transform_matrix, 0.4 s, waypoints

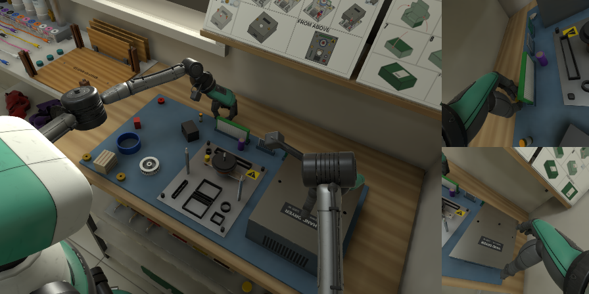R 582 -207 258, 0 -1 -100, 98 19 0, 96, tips 15 -12 123, 21 106 124, 4 106 125, -13 107 122, -28 104 102. L 718 260 33, 0 -1 -100, -77 64 0, 8, tips 15 -34 124, 24 -57 126, 6 -56 125, -9 -40 59, -21 -39 54. Base. Camera 179 -357 811, 44 50 -75, 78 -62 4
right matrix: -0.188 0.982 0.001 0.582 0.982 0.188 -0.010 -0.207 -0.010 -0.001 -1.000 0.258; gripper: 0.096; thumb: 0.015 -0.012 0.123; index: 0.021 0.106 0.124; middle: 0.004 0.106 0.125; ring: -0.013 0.107 0.122; little: -0.028 0.104 0.102
left matrix: -0.641 -0.768 -0.003 0.718 -0.768 0.641 -0.006 0.260 0.006 -0.001 -1.000 0.033; gripper: 0.008; thumb: 0.015 -0.034 0.124; index: 0.024 -0.057 0.126; middle: 0.006 -0.056 0.125; ring: -0.009 -0.040 0.059; little: -0.021 -0.039 0.054
base: 0.000 0.000 0.000

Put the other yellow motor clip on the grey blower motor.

right matrix: -0.186 0.983 0.007 0.582 0.982 0.186 -0.010 -0.208 -0.012 0.005 -1.000 0.258
left matrix: -0.563 -0.826 -0.003 0.728 -0.826 0.563 -0.006 0.239 0.007 -0.001 -1.000 0.073; gripper: 0.000; thumb: 0.016 -0.043 0.122; index: 0.023 -0.051 0.124; middle: 0.006 -0.053 0.123; ring: -0.010 -0.040 0.058; little: -0.021 -0.041 0.052
base: 0.000 -0.001 0.000
